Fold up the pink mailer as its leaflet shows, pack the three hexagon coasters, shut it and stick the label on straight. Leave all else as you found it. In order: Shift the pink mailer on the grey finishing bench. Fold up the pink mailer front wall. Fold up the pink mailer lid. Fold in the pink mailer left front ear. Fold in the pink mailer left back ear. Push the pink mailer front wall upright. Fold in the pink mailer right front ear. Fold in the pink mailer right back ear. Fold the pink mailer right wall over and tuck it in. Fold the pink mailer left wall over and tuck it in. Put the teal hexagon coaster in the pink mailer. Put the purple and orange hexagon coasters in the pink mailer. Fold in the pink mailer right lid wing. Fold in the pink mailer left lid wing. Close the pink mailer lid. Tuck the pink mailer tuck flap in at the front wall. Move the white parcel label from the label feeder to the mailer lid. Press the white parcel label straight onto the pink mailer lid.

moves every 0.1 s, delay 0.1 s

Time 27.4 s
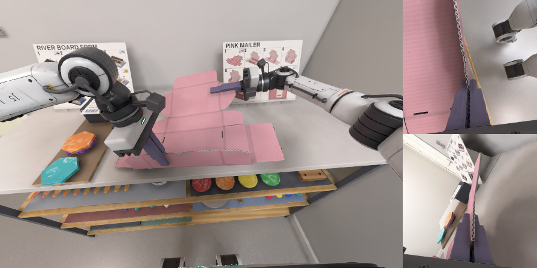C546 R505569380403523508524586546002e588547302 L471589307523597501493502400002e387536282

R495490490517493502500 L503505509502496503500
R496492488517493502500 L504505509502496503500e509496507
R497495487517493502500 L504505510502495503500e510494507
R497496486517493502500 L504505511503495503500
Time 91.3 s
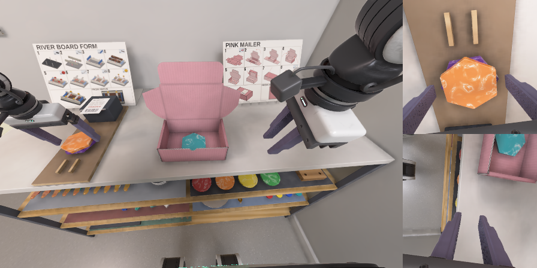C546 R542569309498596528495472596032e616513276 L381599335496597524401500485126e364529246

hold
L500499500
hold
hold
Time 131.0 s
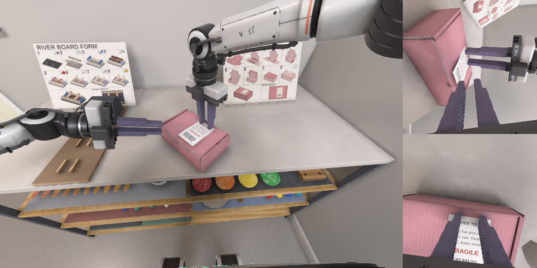C546 R501588348504600505573500432032e555502299 L466574329592528526523405522016e364542249

hold
hold
R497499496
R494494493
R494501493
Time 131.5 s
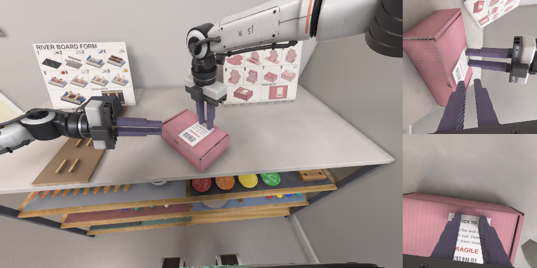C546 R500587346505600505573500432031e554501298 L466574329592528526523405522016e365542248

R496510496
R498504499
R498496498
R493495493
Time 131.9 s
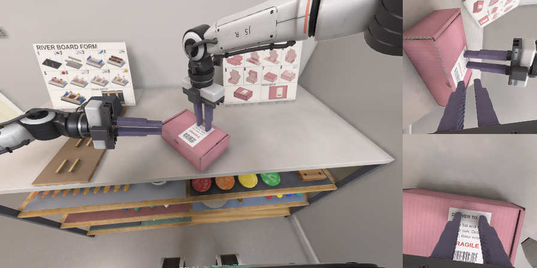C546 R499588345505600505573500431031e554501298 L466574329592528526523405522016e364542248

R489498489
R491506492
R497512497
R500503500
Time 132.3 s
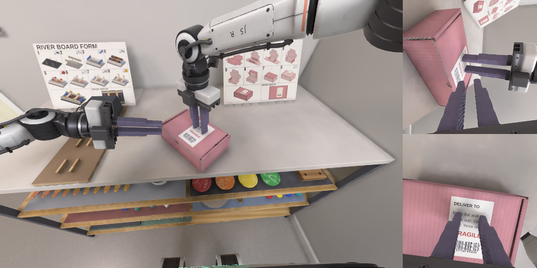C546 R496588342505600505573500431032e552500298 L466574329592528526523405522016e365542249

R500496499
R494495493
R489498488
R492507491
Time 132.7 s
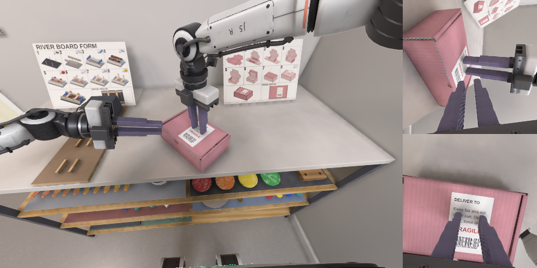C546 R493587339505600505573500431031e551499297 L466574329592528526523405522016e364542248

R497512498
R500503500
R499496499 L500501501
R494495494e496494496
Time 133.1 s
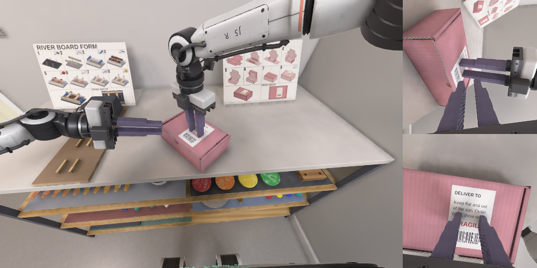C546 R492588338505600505573500431031e550499297 L466574329592528526523405522016e365542248

R490497489e492493495
R492506491
R497512498
R500504500
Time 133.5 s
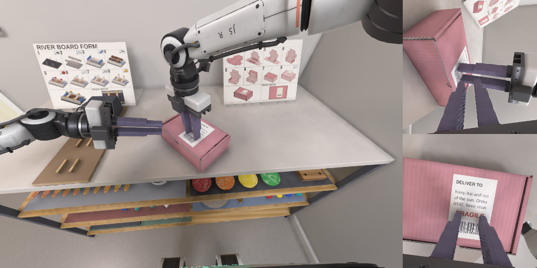C546 R489589335505600505573500431031e548498296 L466574329592528526523405522016e365542249

R499496500
R494494494
R489495489
R492504491
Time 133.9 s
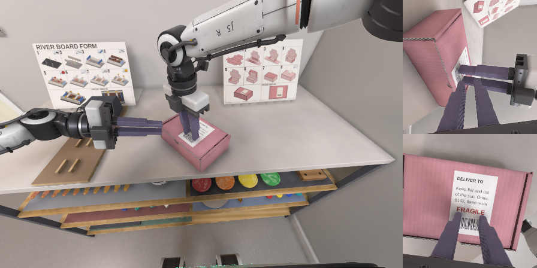C546 R487587332505600505573500431031e547497295 L466574329592528526523405522016e365542249

R497511497
R500510500
hold
hold
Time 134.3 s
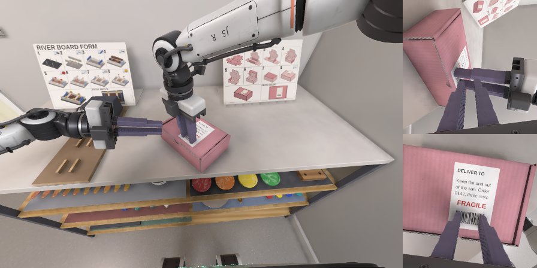C546 R486589331504600505573500431031e546497295 L466574329592528526523405522016e364542249

hold
R507486498500500500538 L500500501500500500540
R515468496 L500500501500500500540
R528462492 L500499499500500500540
R539469488 L500500499500500500534
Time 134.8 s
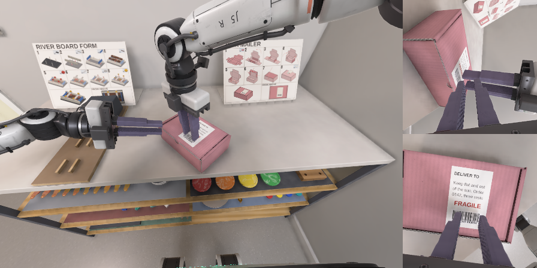C546 R491580330504600505573500432046e554491292 L466574329592528526523405522037e365542248

R543473488
R540476488
R525485492
L500500500
